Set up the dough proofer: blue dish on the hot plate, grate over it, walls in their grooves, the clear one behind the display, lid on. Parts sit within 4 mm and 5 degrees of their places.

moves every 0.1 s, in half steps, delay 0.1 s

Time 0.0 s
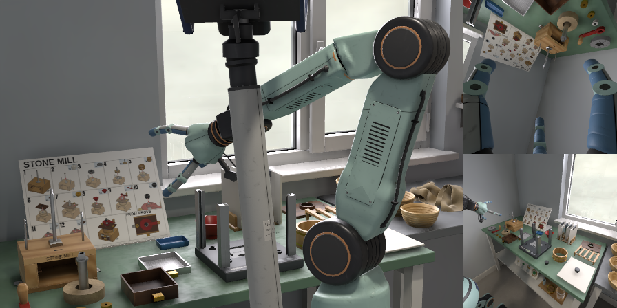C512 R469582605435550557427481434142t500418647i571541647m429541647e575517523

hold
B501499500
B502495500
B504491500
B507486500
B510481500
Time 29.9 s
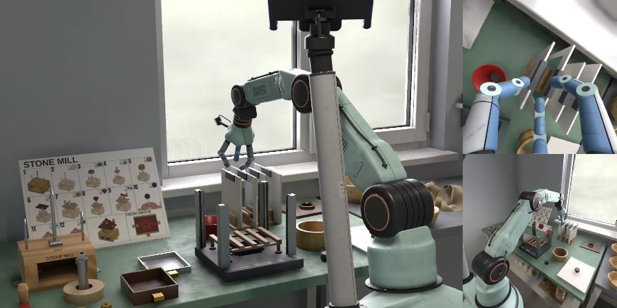C512 R503617759485591538592498540038t500473646i523513646m476513646e554550659

R491530510501498502500
R492536512
R495532513499500503500
R495530513
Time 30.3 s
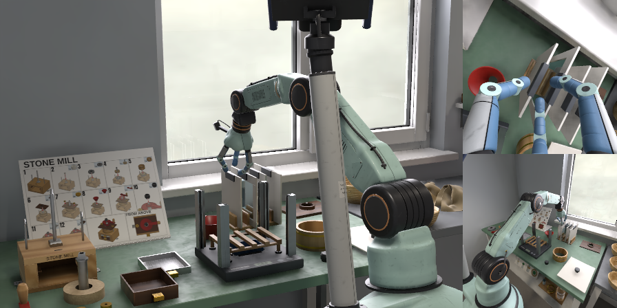C512 R502622760484591538592499540038t500473646i523513646m476513646e553553661

R494524511
R496516506
hold
hold
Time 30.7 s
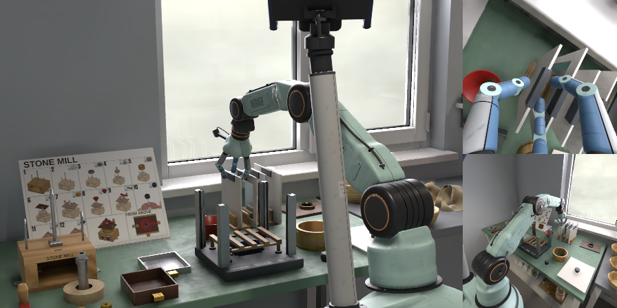C512 R500628763484591538592500540038t500473646i523513646m476513646e552557663

Rt500508500i492495500m508495500
Rt500512500m508496501
Rt500512500i491495500m508496501
Ri495497500m506497500
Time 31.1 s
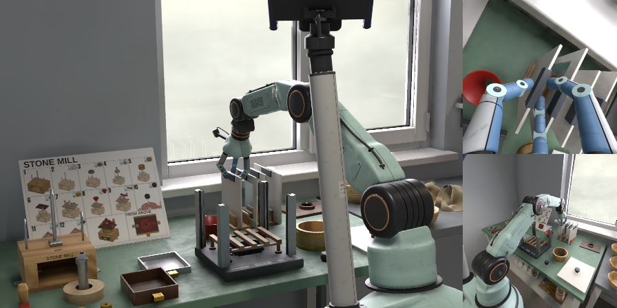C512 R501628763484591538592500540023t500482647i517510647m482510647e552557663

Rt500505500i496497500
Rt500506499i495496499m505496498
Rt500508498i494494498m506495498
Rt500509497i494493497m507493497
Rt500509495i494491495m507492496
Rt500510494m506491495
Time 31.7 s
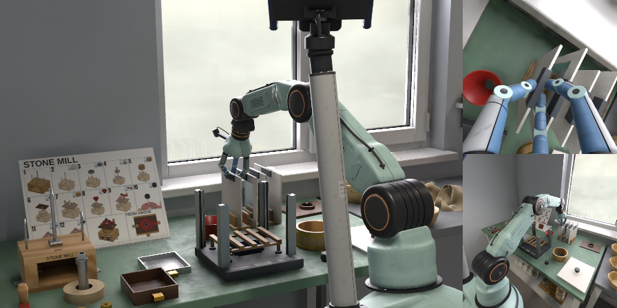C512 R501628763484591538592500540015t500485648i513509648m487509647e552557663

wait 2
R500486500
R502472499
R502462499
R500460500
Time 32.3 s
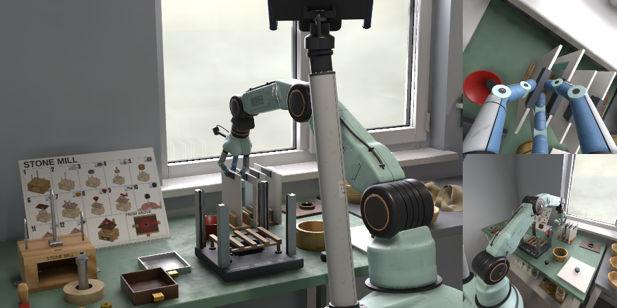C512 R501625763484591538592500540014t500485647i512508647m488508646e552556663

R500462500
R500470500
R500482500
hold
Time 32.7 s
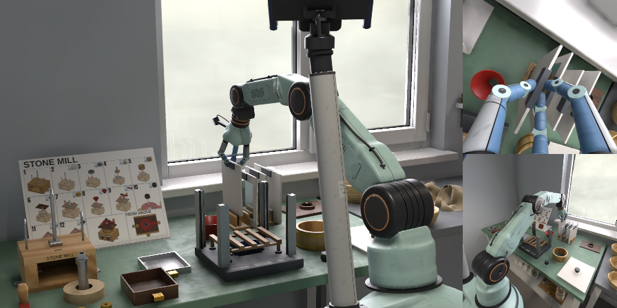C512 R501617763484591538592500540014t500485647i512508646m488508646e553555663

hold
R503482492
R508464484501500502500
R513448473
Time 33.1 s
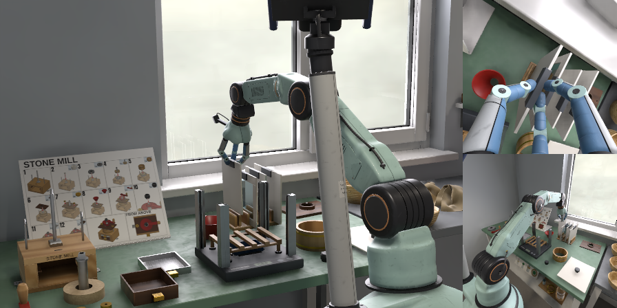C512 R501615762484591538592500540013t500485647i512508646m488508646e553554662

R516438465499502503500
R519426457499502503500
R525418451499500503500
R527416445
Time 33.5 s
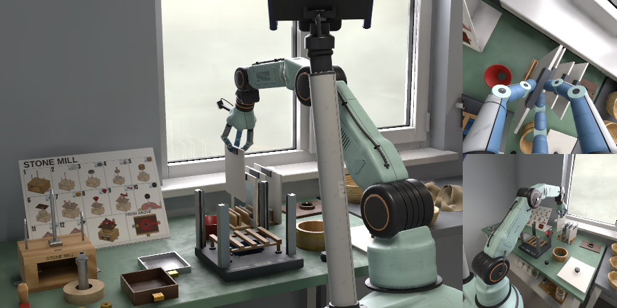C512 R504602755482591538592502539013t500485647i512508646m488508646e557543654

R528418443500500500500
R529426440500500500500
R532430435
R536436429
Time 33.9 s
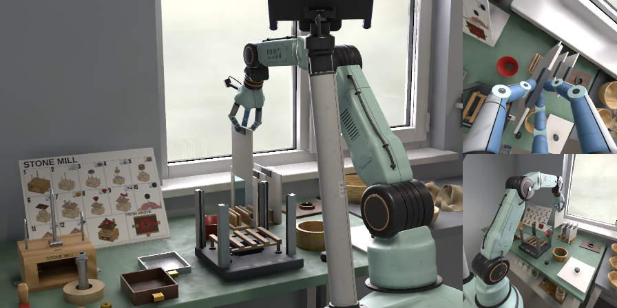C512 R510584743481590539592502540013t500485647i512508646m488508646e564531642

R538444424
R540456419499498498500
R542466413
R543478409
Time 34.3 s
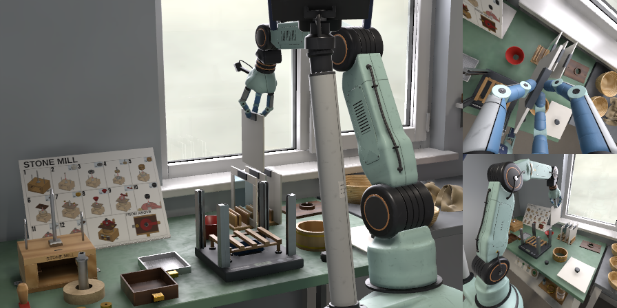C512 R518572726481590539592502540013t500485647i512508646m488508646e573520625

R543488409497498499500
R541498412
R541506416
R534518430496498500500
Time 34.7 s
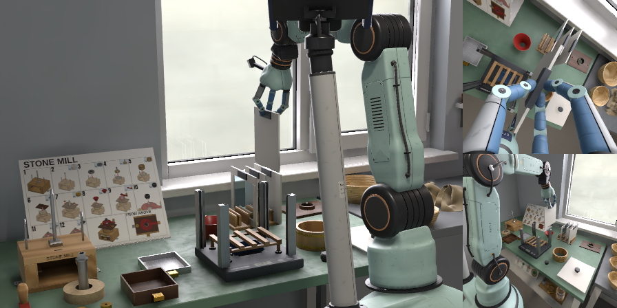C512 R528569706481590539591502541013t500485647i512508646m488508646e583514606

R524528447495498498500
R511532474
R503530492
R500518500
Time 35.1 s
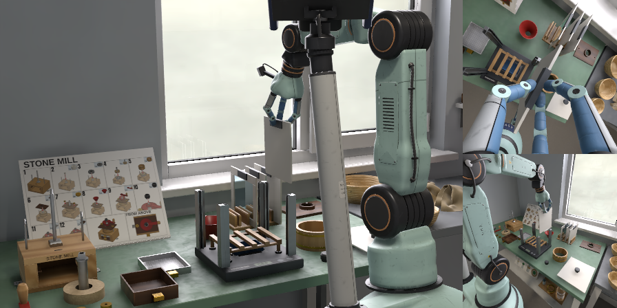C512 R533575694481591537591502542013t500485647i512508646m488508646e589513596

hold
hold
hold
R499508498
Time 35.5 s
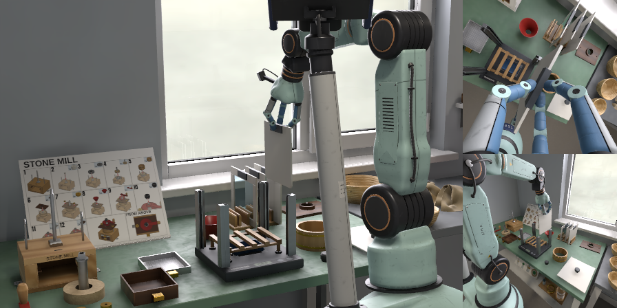C512 R533577694481591536591502542013t500485647i512508646m488508646e589514596

R498514496
R499510498500498500500
R500504500
R500506500
